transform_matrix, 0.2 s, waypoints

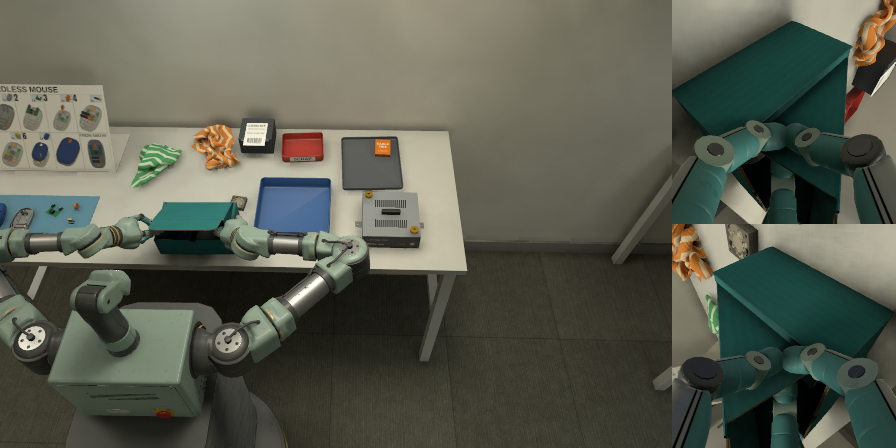R 512 -112 100, 65 43 -62, -76 45 -48, 3, tips 0 -9 145, 7 2 145, -10 7 148. L 512 108 102, 65 -44 -62, 76 43 49, 1, tips 0 8 146, 6 -1 145, -10 -7 148. Base. Camera -455 -471 1413, 60 2 -80, 2 -100 -1
right matrix: -0.071 -0.757 0.649 0.512 -0.782 0.446 0.435 -0.112 -0.619 -0.477 -0.624 0.100; gripper: 0.003; thumb: 0.000 -0.009 0.145; index: 0.007 0.002 0.145; middle: -0.010 0.007 0.148
left matrix: -0.053 0.760 0.648 0.512 0.787 0.431 -0.441 0.108 -0.615 0.487 -0.621 0.102; gripper: 0.001; thumb: 0.000 0.008 0.146; index: 0.006 -0.001 0.145; middle: -0.010 -0.007 0.148
base: 0.000 0.000 0.000

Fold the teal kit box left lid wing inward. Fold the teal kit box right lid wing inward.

right matrix: -0.063 -0.761 0.646 0.512 -0.784 0.438 0.440 -0.110 -0.618 -0.478 -0.624 0.099; gripper: 0.013; thumb: 0.000 -0.016 0.147; index: 0.012 0.007 0.146; middle: -0.012 0.007 0.146
left matrix: -0.045 0.765 0.642 0.511 0.790 0.421 -0.446 0.107 -0.612 0.487 -0.623 0.100; thumb: 0.000 -0.004 0.139; index: -0.009 0.006 0.136; middle: 0.009 0.005 0.135
